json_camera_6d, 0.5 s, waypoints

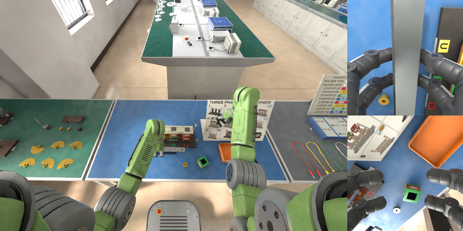R 299 76 738, 0 61 79, 64 61 -47, 46, tips 18 -31 131, 18 31 130, -18 31 131, -18 -31 130. L -83 212 785, 0 61 79, 1 -79 61, 23, tips 18 20 146, 18 -19 146, -18 -19 146, -18 20 146. Base. Head 0 52. Camera 1673, 0 -61 -79
{"right": {"position": [0.299, 0.076, 0.738], "rotation": [0.765, -0.506, 0.397, 0.644, 0.606, -0.467], "gripper": 0.046, "thumb": [0.018, -0.031, 0.131], "index": [0.018, 0.031, 0.130], "middle": [-0.018, 0.031, 0.131], "ring": [-0.018, -0.031, 0.130]}, "left": {"position": [-0.083, 0.212, 0.785], "rotation": [-1.000, -0.007, 0.008, 0.010, -0.790, 0.613], "gripper": 0.023, "thumb": [0.018, 0.020, 0.146], "index": [0.018, -0.019, 0.146], "middle": [-0.018, -0.019, 0.146], "ring": [-0.018, 0.020, 0.146]}, "base": [0.000, 0.000, 0.000], "head": [0.000, 0.909]}

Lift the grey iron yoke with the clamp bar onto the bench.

{"right": {"position": [0.300, 0.076, 0.738], "rotation": [0.766, -0.507, 0.396, 0.643, 0.606, -0.467], "gripper": 0.046, "thumb": [0.018, -0.031, 0.131], "index": [0.018, 0.031, 0.130], "middle": [-0.018, 0.031, 0.130], "ring": [-0.018, -0.031, 0.130]}, "left": {"position": [-0.119, 0.258, 0.832], "rotation": [-1.000, -0.009, 0.006, 0.011, -0.791, 0.612], "gripper": 0.008, "thumb": [0.018, -0.018, 0.123], "index": [0.018, 0.030, 0.109], "middle": [-0.018, 0.030, 0.109], "ring": [-0.018, -0.030, 0.109]}, "base": [0.000, 0.000, 0.000], "head": [0.000, 0.909]}
